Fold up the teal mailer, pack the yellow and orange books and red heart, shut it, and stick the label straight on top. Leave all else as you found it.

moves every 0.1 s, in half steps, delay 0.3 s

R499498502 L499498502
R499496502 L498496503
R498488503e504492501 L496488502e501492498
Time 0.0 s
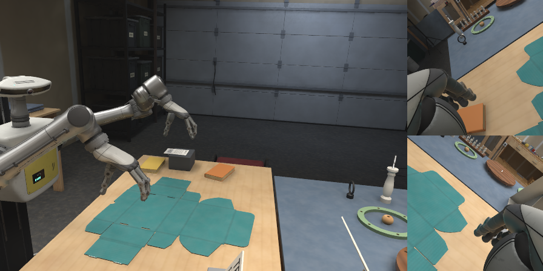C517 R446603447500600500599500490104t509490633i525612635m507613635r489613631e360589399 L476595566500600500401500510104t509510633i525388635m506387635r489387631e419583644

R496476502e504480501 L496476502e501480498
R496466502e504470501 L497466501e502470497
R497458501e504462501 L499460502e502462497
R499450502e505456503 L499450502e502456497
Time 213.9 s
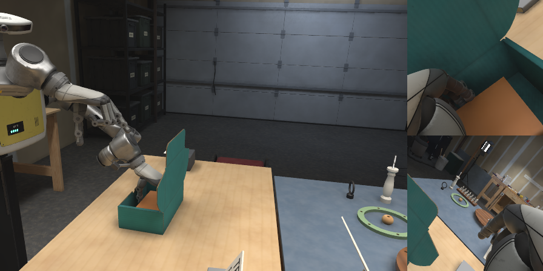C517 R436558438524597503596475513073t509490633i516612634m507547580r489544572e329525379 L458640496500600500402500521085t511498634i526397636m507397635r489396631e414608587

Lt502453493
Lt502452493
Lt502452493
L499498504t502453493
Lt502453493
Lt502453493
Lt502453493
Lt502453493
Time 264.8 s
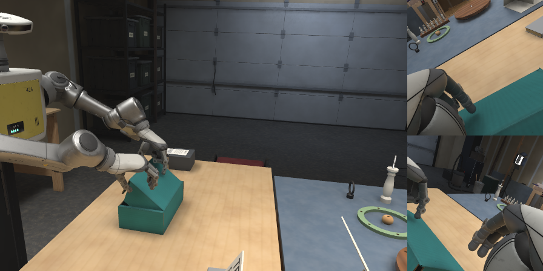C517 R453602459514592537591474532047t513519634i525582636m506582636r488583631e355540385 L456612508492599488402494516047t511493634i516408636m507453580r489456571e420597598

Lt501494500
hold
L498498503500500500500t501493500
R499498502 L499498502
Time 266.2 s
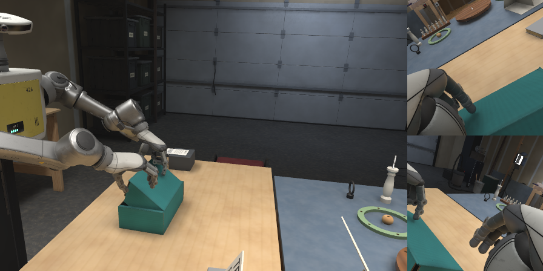C517 R452602458513592537591474532059t513513634i525589636m506589636r488589631e353537384 L456613509495599487401497517042t512489634i516408636m507453580r489456571e419598599

L484534506495500475500t501497501
L485530505495500478500
L491518503496500488500t500498500i499502500
L496508502498500496500t500497500i500505500
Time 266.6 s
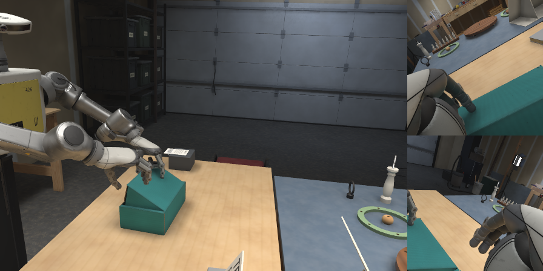C517 R450596452513592537591474532059t513513634i525589636m506589636r488589631e348528384 L455618509512598484402515517042t512488634i517407635m507453580r489456571e414604604

Lt500494499i500509500m500500498r500500498
Lt500494500i501508500m500500497
R498498503 Lt500494500m500500497r500500497
Lt500494500m500500497
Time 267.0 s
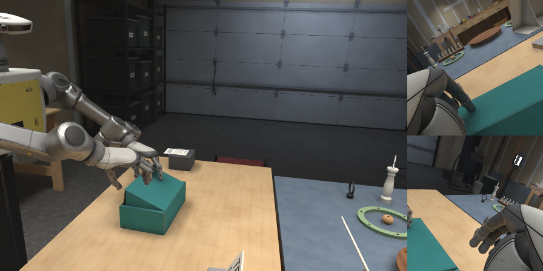C517 R450596452513592537591474532059t513513634i525589636m506589636r488589631e348528384 L453621509520596481404523516043t512489634i516407635m507453580r489456571e410609606

R497498505 Lt500494500r500499498
R497500508 Lt500494499m500500498
Lt500494499r500499499
R499498504 Lt500494500m500500499r500500499
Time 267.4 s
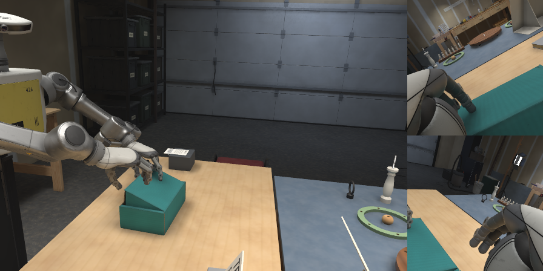C517 R450596452513592537591474532059t513513634i525589636m506589636r488589631e348528384 L453621509520596481404524516042t512489634i516408635m507453577r489456568e410609607

Lt500495500m500500499
Lt500495500m500500498r500500498
L498502503503504507500t500497500i500504500m500500499r500500499
L493504507505512518500t500499500i500501500m500500501r500500501
L491506511507520526500t500501500i500499500e516472520
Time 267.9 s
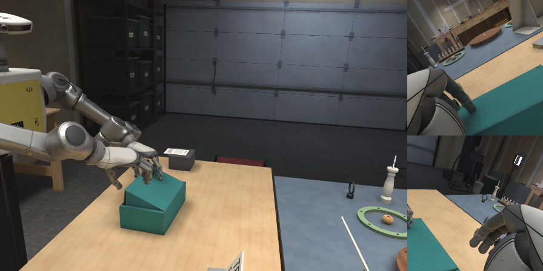C517 R450596453513592537591474532059t513513634i525589636m506589636r488589631e348528384 L453621509521596481404524516042t512489634i516408635m507453575r489456567e410609607

L491508513509524527500r500500501
L494512513507526526500t499503500i500501500
L497516512508526524500i501502500
L499514509509520520500
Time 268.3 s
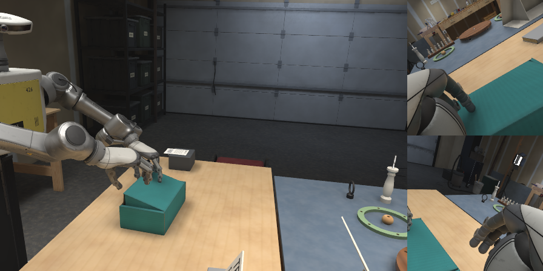C517 R450596453513592537591474532059t513513634i525589636m506589636r488589631e348528384 L452622510509598483404513524043t512488634i516406635m507453575r489456567e412606609

L501508506504510512500
hold
Li500502501
Li500503501
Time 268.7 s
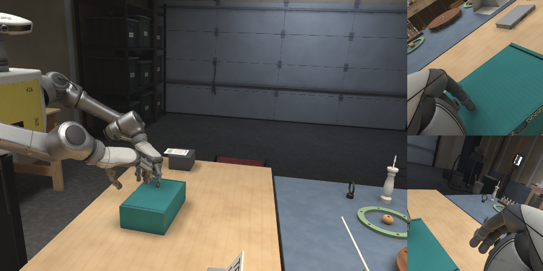C517 R450596453513592537591474532059t513513634i525589636m506589636r488589631e348528384 L451625513490599490409495541046t512491634i517404635m507453575r489456567e414600612

L496492502t500499500i500507501m500500505r500501504
L493470503t501495500i500510500
L496454521499498494500t501492500i499511500r500501504
L501460560498494482500t502490500i500504500m500500501
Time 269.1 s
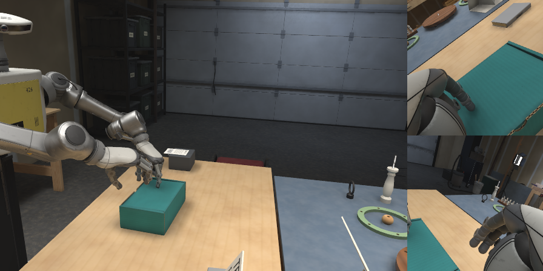C517 R450596453513592537591474532059t513513634i525589636m506589636r488589631e348528384 L451625513488599490410494542046t512491634i516404635m507453575r489456567e415600612

L507474593496490473500i500504500
L509480604495490471500t500499500i500503500
L512482603495490471500t500499500e445496596
L513484601495490471500t499503500i500501500e438494596
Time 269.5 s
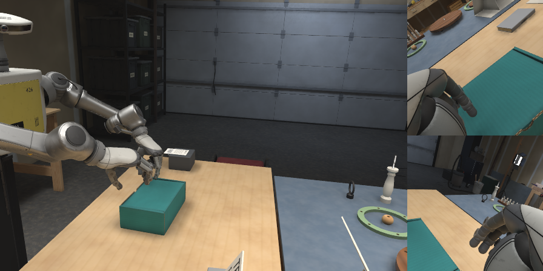C517 R450597453513592537591474532059t513513634i525589636m506589636r488589631e348528384 L451619518494599489409499540034t513484634i516416636m507453580r489457571e414598617

L513484601496490469500t500492499i501510499m500500499r500500499e431496591
L513484601496490469500t500499500i500501500m500500501r500499500e425496587
L511484600496490469500t500496500i500503500m499500500e420496579
L510484602496490469500t500502500i500495500m500500501e414494578
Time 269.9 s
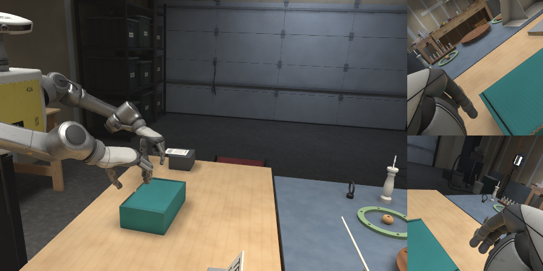C517 R450596453513592537591474532059t513513634i525589636m506589636r488589631e348528384 L454615539516598486408520533030t513481634i516418636m507453580r489457572e402597638

L510484602495488468500t500501500e409492570
L510484602495488468500r500501500e405494562
L508482601495490468500
L506482601496490469500
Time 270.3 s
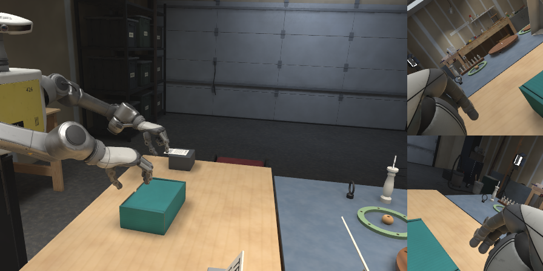C517 R450596453513592537591474532059t513513634i525589636m506589636r488589631e348528384 L458611560538591485413541526025t514478634i517421635m506453580r489456571e385596656

L502482599496490469500
L502482597495488468500
L503484588495490471500e412538503
L501488572496492476500e429536495
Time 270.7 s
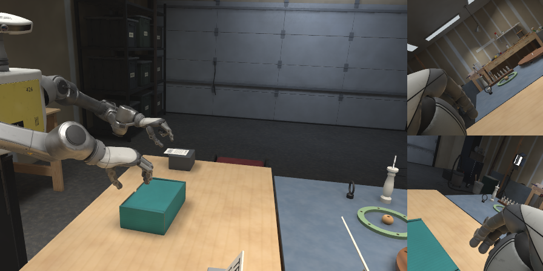C517 R450596453513592537591474532059t513513634i525589636m506589636r488589631e348528384 L461607581558580485422560518028t514479634i517419635m507453580r489457571e365594668

L499492549498494484500
L499496523
hold
hold
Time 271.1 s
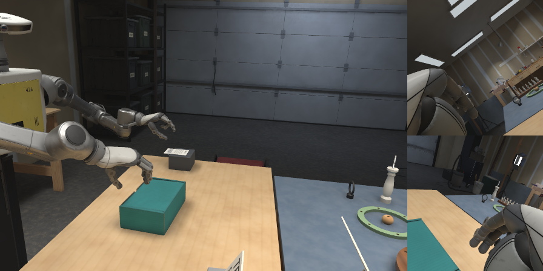C517 R450596453513592537591474532059t513513634i525589636m506589636r488589631e348528384 L462603600573567487434575511028t514479634i517418635m507453581r489457571e346600670

hold
L497498501
hold
L497498501
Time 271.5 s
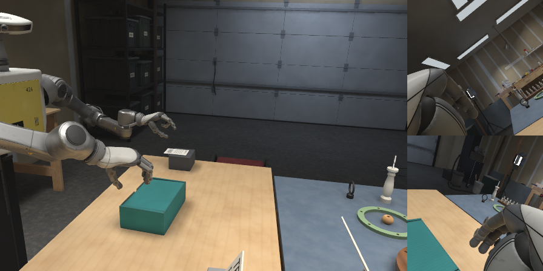C517 R450596453513592537591474532059t513513634i525589636m506589636r488589631e349528384 L462602603576564488436577510028t514479634i517418635m507453581r489457571e343602669

L496498499
hold
L497498501
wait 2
B494506498
B482515496
B471524493
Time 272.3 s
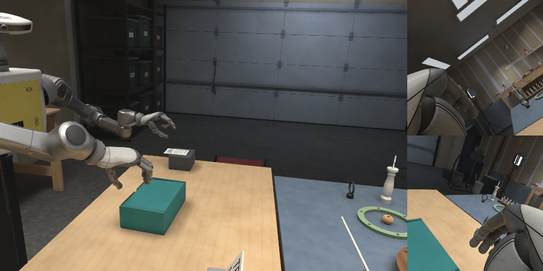C517 R450596453513592537591474532059t513513634i525589636m506589636r488589631e349528384 L462602603576564488436577510028t514479634i517418635m507453581r489457571e343602669

B466529492
B467529492
B474523494
B487512497
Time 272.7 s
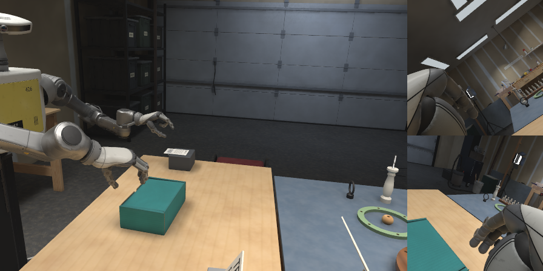C517 R444597457513592537592475531059t513513634i525589636m506589636r488589631e341528390 L458602607575565487436576511028t514479634i517418635m507453581r489457571e339602676

hold
hold
hold
R492492505498500499500
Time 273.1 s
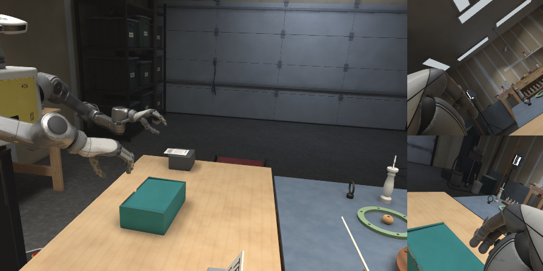C517 R433596469514592536592474530059t513513634i525589636m506589636r488589631e331528401 L450602618575564485437577511028t514479634i517418635m507453580r489457571e334602686

hold
hold
hold
hold
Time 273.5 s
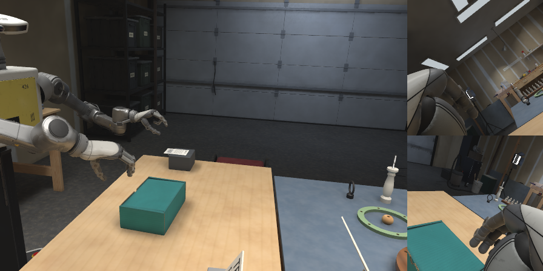C517 R434597467514592536592475529059t513513634i525589636m506589636r488589631e331528401 L451602616575564486437577512028t514479634i517418635m507453581r489457571e333602686

hold
hold
hold
Re501522496
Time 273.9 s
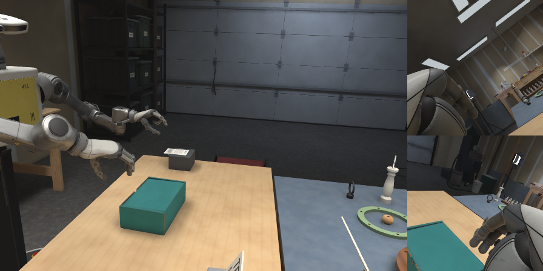C517 R434596467514592536592475529059t513513634i525589636m506589636r488589631e331528401 L451602616575564486437577512028t514479634i517418635m507453581r489457571e333602686

Re498540492
Re492542490
Re494546491
Re495552492
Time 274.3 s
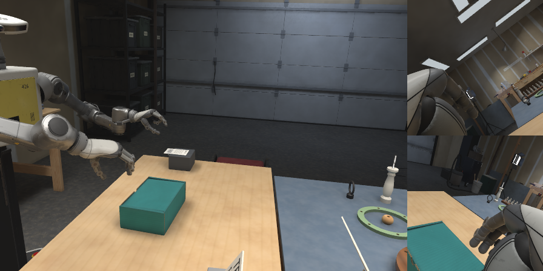C517 R434596467514592536592474530059t513513634i525589636m506589636r488589631e330530400 L451602616575564486437577512028t514479634i517418635m507453581r489457571e333602686

Re495554492
Re498560496
Re499564497
Re500560500
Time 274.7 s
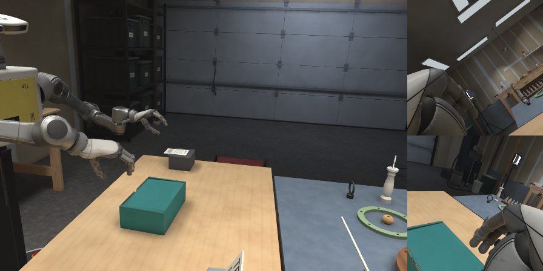C517 R434596467514592536592475530059t513513634i525589636m506589636r488589631e329539398 L451602616575564486437577512028t514479634i517418635m507453581r489457571e333602686

hold
hold
hold
hold
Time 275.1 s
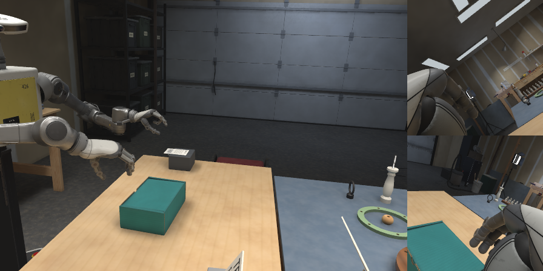C517 R434596467514592536592475530059t513513634i525589636m506589636r488589631e327552397 L451602616575564486437577512028t514479634i517418635m507453581r489457571e333602686

R506502502494494501500t500498500i500502500m500501500r500502500 L500516500
R518504502490488501500t499494500i500505500m500505500r500505500 L501536498
R527508506483484501500i500506500r500506500 L506556499
R532508506478480500500m500504500 L508568498500498500500e483558460
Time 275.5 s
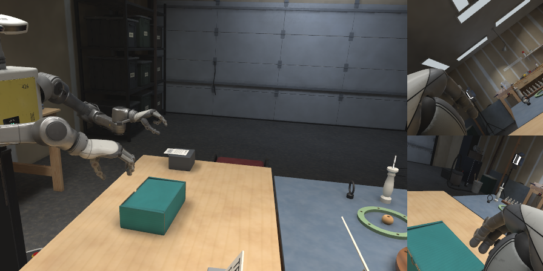C517 R434596467514592536592475530059t512513634i525589636m506589636r488589631e327553397 L451602616575564486437577512028t514479634i517418635m507453581r489457571e333602686

R533510507477476502500 L509574497e483560453
R536508507476474504500 L512572496e485560450
R536510507475476503500 L514558497e491550456
R536510507476476501500 L514542497e498536466
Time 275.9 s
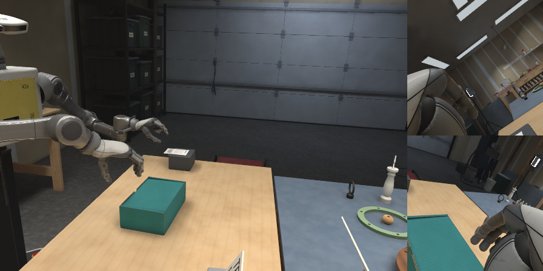C517 R440599468509596525587480545070t512508634i525595636m506594636r488595632e335551400 L452615616575564486437577511028t514479634i517418635m507453581r489457571e330611680

R535510508476476501500 L507522497e503518481
R535510508475476503500 L500506500e503506495
R535508508475476503500 Le504500501
R535510508476476501500
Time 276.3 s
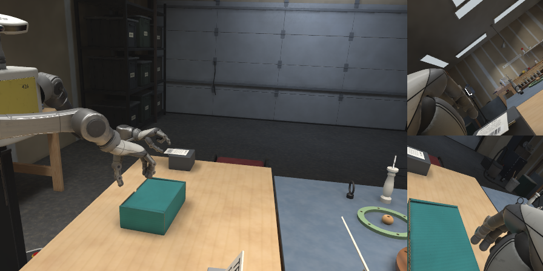C517 R448602469504600509577492563071t512508634i525595636m506594636r488595631e348549407 L456627615575564486437577511028t514479634i517418635m507453581r489457571e328622671

R536512507476476501500
R534512506476476501500
R533510507477476502500
R531510508477476502500
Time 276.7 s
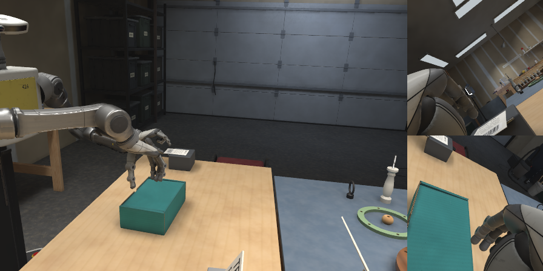C517 R456605470502600491564506576071t512508634i525595636m506594636r488595631e360548415 L456627615575564486437577511028t514479634i517418635m507453581r489457571e328623670

R524508506480480501500
R518506502486486500500
R509502501491492499500
hold
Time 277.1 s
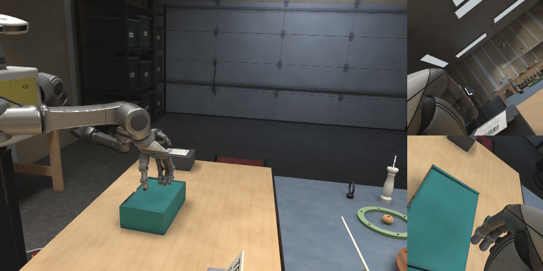C517 R464607471503597476550520585071t512508634i525595636m506594636r488595631e370548426 L456627615575564486437576511028t514479634i517418635m507453581r489457571e328623670

hold
hold
hold
hold
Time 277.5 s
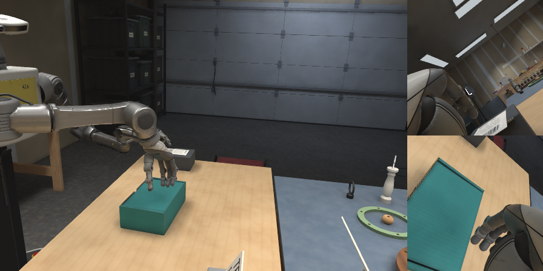C517 R466608471504595470545525586071t512508634i525595636m506594636r488595631e374548430 L456627615575564486437577511028t514479634i517418635m507453581r489457571e328623670

R499500494 L498498499
hold
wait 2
L508500498t500497500i499502500
L517500496t501495500i500504500
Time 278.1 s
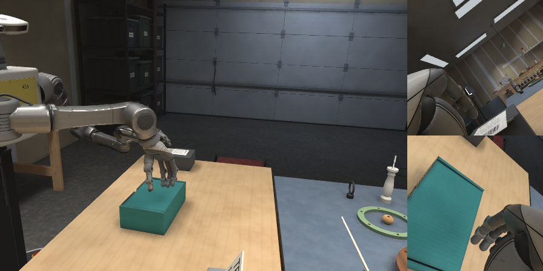C517 R466608470504595471545524586071t512508634i525595636m506594636r488595631e374548430 L456627615575564486437577511028t514479634i517418635m507453580r489457571e328623670

L522502495i500504500
L520502494t501496500i500504500
Lt501497500i500504500
L498498499t501497500i500504500
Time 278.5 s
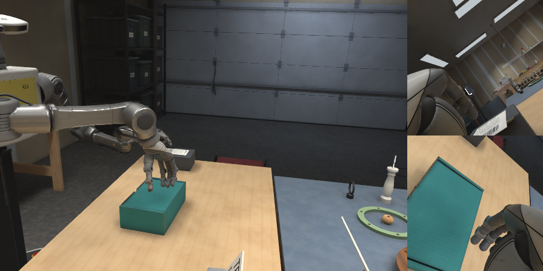C517 R466608470504595470545524586071t512508634i525595636m506594636r488595631e374548430 L458628615575564486437577511025t514477634i516420635m507453580r489457571e329623670

L493500500t501497500i500504500
L493500500t501497500i500504500
L493500500t501497500i500504500
L493500500t501497500i500504500
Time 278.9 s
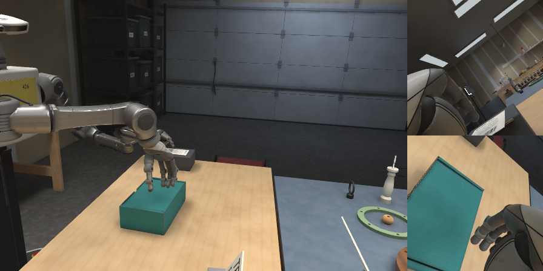C517 R466608470504595470545524586071t512508634i525595636m506594636r488595631e374548430 L460628615575564486437576511018t515473634i517425635m507453580r489457571e332624668

L494502501t501497500i500504500
L494500501t501497500i500504500
L493500500t500497500i500504500
L493500500t500497500i500504500
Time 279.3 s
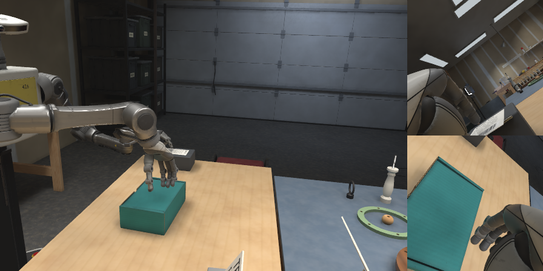C517 R466608470504595470545524586071t512508634i525595636m506594636r488595631e374548430 L459629615575564486437577511012t515469634i517429635m507453580r489457571e330624668

L493502500t500497500i500505500
L493502500t500497500i500505500
Lt501497500i501505500
L497496498t501497500i501505500
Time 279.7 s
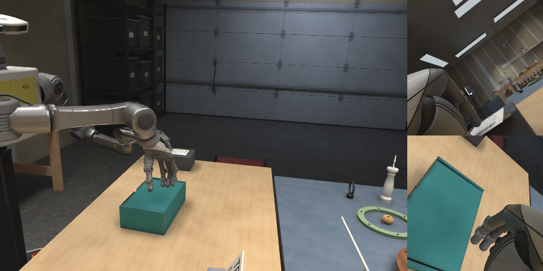C517 R466608470504595470545524586071t512508634i525595636m506594636r488595631e374548430 L458629615575564486437577511006t516466634i517434635m507453580r489457571e329625668

Lt501497500i501505500
Lt500497501i500505500e508496503
L498490499t501496501i500501500
L500480500t502485495i503516493m500500498r500500498
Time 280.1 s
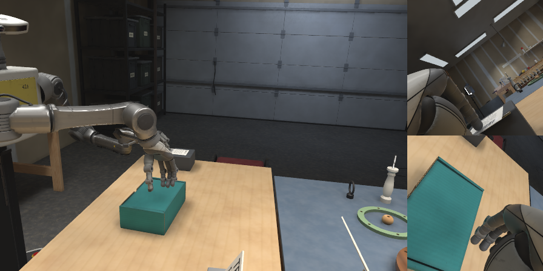C517 R466608470504595470545524586071t512508634i525595636m506594636r488595631e374548430 L458630615575564486437577511000t516462634i518440636m507453580r489457571e328625667

L501474498t504469485i507531483m500500496r500500497
L501472498t505460475i509540471r500500497
L504460498t505463477i509539472m500500497r500500497
L507450497t505462478i509540474m500500497r500500497
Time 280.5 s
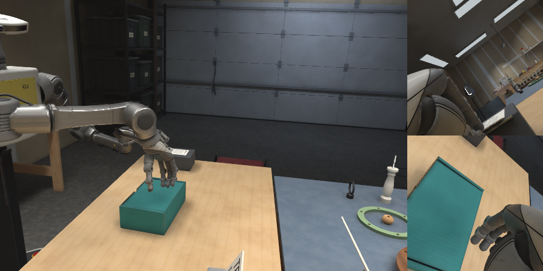C517 R466608470504595470545524586071t512508634i525595636m506594636r488595631e374548430 L458628615575564486437577511000t517459635i518444636m507453580r489457571e329623669

L509442497t505463479m500500497r500500497e541456532
L507442497t504463479i509540473m500500497r500500497e539454532
L502442497t504464479i509541472m500500497r500499497e534454529
L499440497t504464479m500500497r500499497e530456527
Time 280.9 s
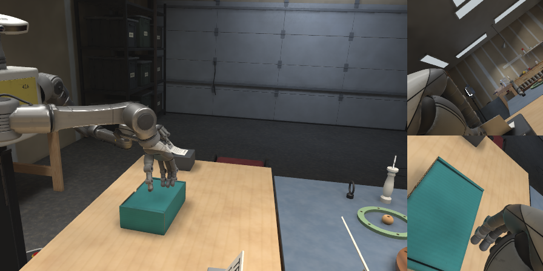C517 R466608470504595470545524586071t512508634i525595636m506594636r488595631e374548430 L459620615575564486437577511000t518455632i518446634m507453576r489457567e334618674

L498440499t504464479m500500497r500499497e528456523
L498446499t504464479m500500497r500499498e525458521
R497498498 L497464498t504464479m500499497e518474512
Lt504464479r500498499e509492504
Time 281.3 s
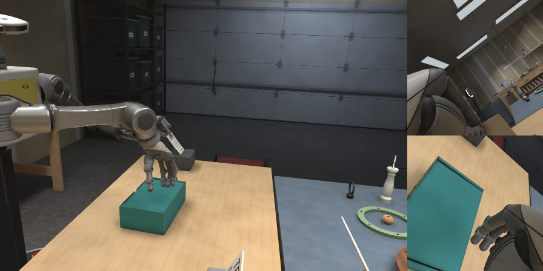C517 R466608470504595470545524586071t512508634i525595636m506594636r488595631e374548430 L461608615575564486437576511000t518455632i518445635m507453572r489456563e341608681

Lt504464479
Lt504464479
L498498496t504464479i509542471
L498498477t504464479
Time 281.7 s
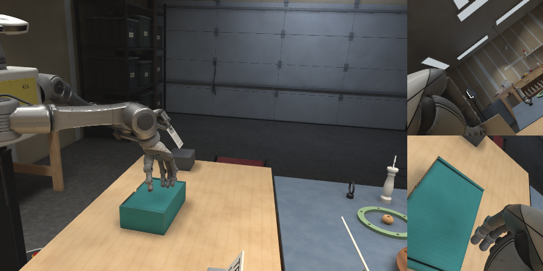C517 R466608470504595470545525586071t512508634i525595636m506594636r488595631e374548430 L461601614575565486436576511000t518455632i518445635m507452568r489455561e344602684

L498496451t503464479
L499496425501500498500t503464479
L498498408t503464479e560534451
L497498398t503465479e566536443
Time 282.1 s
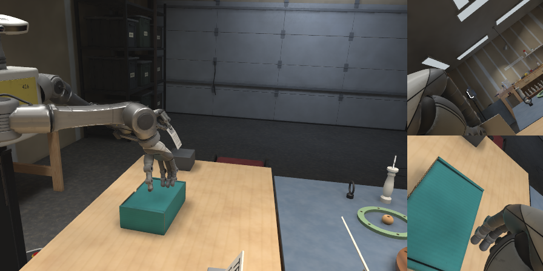C517 R466608470504595470545525586071t512508634i525595636m506594636r488595631e374548430 L461601613575564486437577511000t518455632i518445635m507452568r489454561e345603683

L497498395498502499500t503465480e565540433
L498498394t503465480e563542424
L498498394t503465480e561540418
L498496394501504498500t503465480e557536413
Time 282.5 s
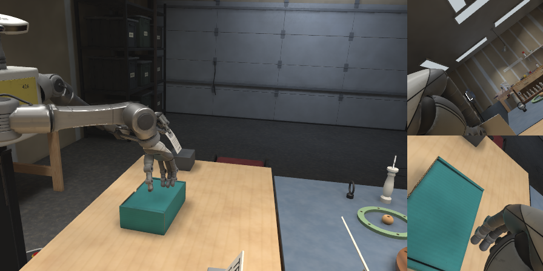C517 R466608470504595470545525586071t512508634i525595636m506594636r488595631e374548430 L461601595576564487437577511000t518455632i518445635m507452568r489454561e356610674

L497498395t503465480e552532412
L497498395t503465480e550528408
L498498396t503465480e545522405
L498498396498502499500t503465480e540518405
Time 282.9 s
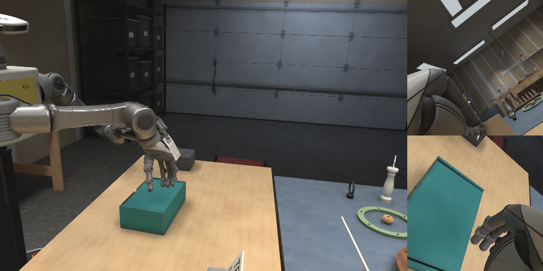C517 R466608470504595470545524586071t512508634i525595636m506594636r488595631e374548430 L461601572576563486438578512000t518455632i518445635m507452568r489454561e368618657

L497498395t503465480e538514405
L497500395500504500500t503465480
L498498396t503465480
L498498396t503465480e526500405
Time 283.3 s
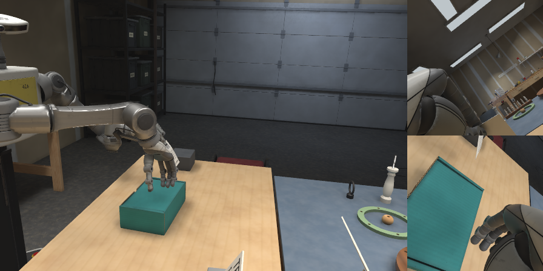C517 R466608470504595471545524586071t512508634i525595636m506594636r488595631e374548430 L461601550577563485439578512000t518455632i518445635m507452568r489454561e378624637

L498498396498502499500t503465480e524494408
L498498396t503465480i509542470e519492408
L497498398499502497500t503465480e516490410
L497498398t503465480e513484411
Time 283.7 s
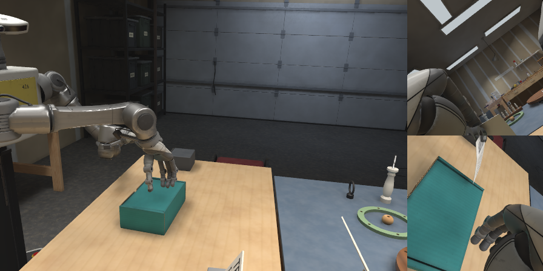C517 R466608470504595471545524586071t512508634i525595636m506594636r488595631e374548430 L461601527576563484439578513000t518455632i518445635m507452568r489454561e384625616

L497502405t503465480e508482417
L495520442t503465480
L490538482t503465480
L478542507t502465480
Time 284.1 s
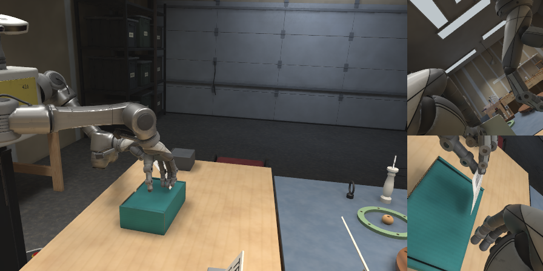C517 R466608470504595471545524586071t512508634i525595636m506594636r488595631e374548430 L461601505577561483440579514000t518455632i518446635m507452568r489454561e387623596

L467538514t502465480
L464540512500502500500t502465480
L467542510500502500500t502465480
L477540506t502465480e486514515
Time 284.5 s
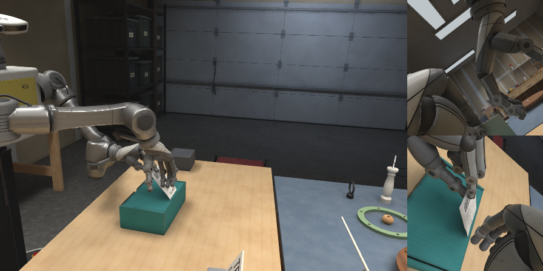C517 R466608470504596471545524586071t512508634i525595636m506594636r488595631e374548430 L459608497577561483440579514000t518455632i519446635m507452568r489454561e385624591

L484536506t502465480e491508511
L490534505t502465480e490508508
L491530503t502465480e491508506
L493518503t502465480
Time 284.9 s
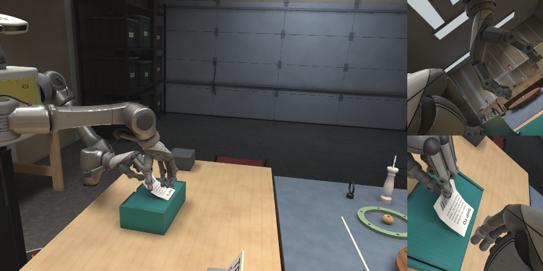C517 R466608470504596471545524586071t512508634i525595636m506594636r488595631e374548430 L453617499577561482440579514000t518455632i519446635m507452568r489454561e380629594

Lt502465480
Lt502465480
Lt502465480
Lt502465480i509542470
